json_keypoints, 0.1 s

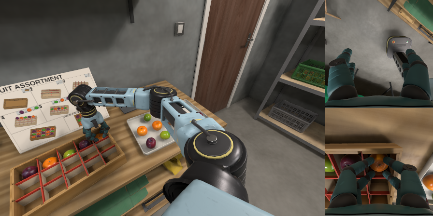R 558 -321 58, 0 0 -100, -37 -93 0, 18, tips 18 -17 131, 19 17 131, -19 17 131, -19 -17 131. L 321 385 296, 0 0 -100, 0 -100 0, 112, tips 19 66 131, 19 -66 131, -19 -66 131, -19 66 131. Base. Head -62 38. Camera 93 -76 556, 37 -70 -61, -89 -46 0
{"right": {"points": [557.7, -320.2, 177.7, 564.8, -303.1, 57.7, 550.7, -338.1, 57.8], "thumb": [18.1, -17.0, 130.6], "index": [18.6, 16.9, 131.2], "middle": [-18.6, 16.7, 131.1], "ring": [-18.6, -16.9, 131.0]}, "left": {"points": [321.2, 385.1, 416.5, 320.9, 318.9, 296.6, 321.0, 450.6, 296.3], "thumb": [18.6, 66.1, 131.0], "index": [18.6, -66.1, 131.1], "middle": [-18.6, -66.1, 131.1], "ring": [-18.6, 66.1, 131.0]}, "base": [0.0, 0.0, 0.000], "head": [-1.089, 0.660]}

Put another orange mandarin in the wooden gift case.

{"right": {"points": [557.9, -320.4, 180.2, 566.6, -298.8, 60.1, 549.0, -342.5, 60.3], "thumb": [19.1, -24.0, 130.6], "index": [18.6, 24.9, 130.2], "middle": [-18.6, 24.7, 131.1], "ring": [-18.6, -22.9, 131.0]}, "left": {"points": [321.3, 384.9, 416.5, 321.1, 318.8, 296.7, 321.1, 450.5, 296.4]}, "head": [-1.086, 0.660]}
